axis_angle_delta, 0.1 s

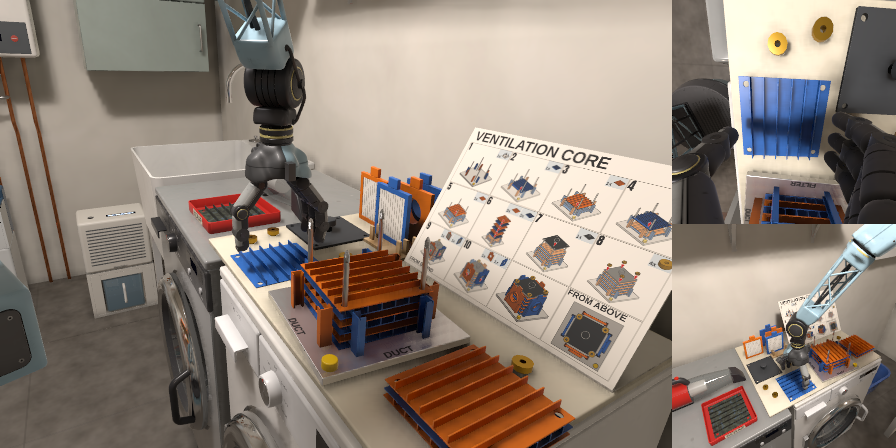R 622 71 78, 1 0 -100, 94 -33 1, 122, tips 0 -74 176, 30 72 178, 0 71 178, -30 71 179. Base. Camera 92 -519 402, 71 60 -36, 65 -76 3

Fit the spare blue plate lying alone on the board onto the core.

position: -0.1 -0.2 -1.0; rotation: -0.80 0.60 0.03 0.2; gripper: 12.2; thumb: 0.0 0.0 0.0; index: 0.0 0.0 0.0; middle: 0.0 0.0 0.0; ring: 0.0 0.0 0.0
base: 0.0 0.0 0.0
